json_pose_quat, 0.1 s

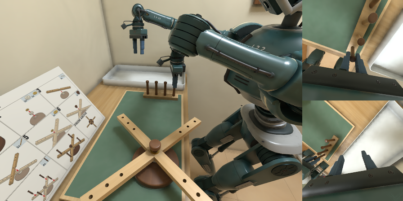R 581 -288 230, 0 21 -98, 78 -61 -13, 54. L 355 -141 103, 0 0 -100, 16 -99 0, 16. Base. Camera 363 548 474, 14 -81 -57, -99 -16 -2
{"right": {"position": [0.581, -0.288, 0.230], "rotation": [0.094, -0.895, -0.434, -0.043], "gripper": 0.054}, "left": {"position": [0.355, -0.141, 0.103], "rotation": [0.002, 0.997, 0.078, -0.001], "gripper": 0.016}, "base": [0.000, 0.000, 0.000]}

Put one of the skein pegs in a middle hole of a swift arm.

{"left": {"position": [0.356, -0.137, 0.128], "rotation": [0.002, 0.996, 0.087, -0.001], "gripper": 0.000}}
